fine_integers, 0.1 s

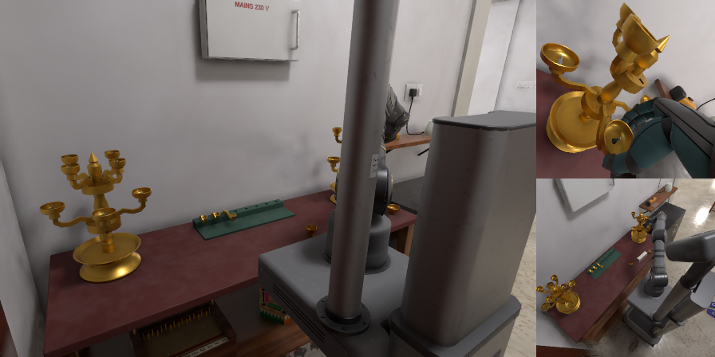R 425 -482 209, 5 0 -100, 86 -52 4, 44, tips 13 10 104, 20 67 105, 5 67 105. Base. Camera -348 488 523, 80 -51 -32, -53 -85 1
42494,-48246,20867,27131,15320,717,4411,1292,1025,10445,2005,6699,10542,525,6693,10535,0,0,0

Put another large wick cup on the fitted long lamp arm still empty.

42516,-48221,20648,27133,15318,718,2919,1376,2425,10269,1915,5872,10446,528,5996,10319,1,-9,-1
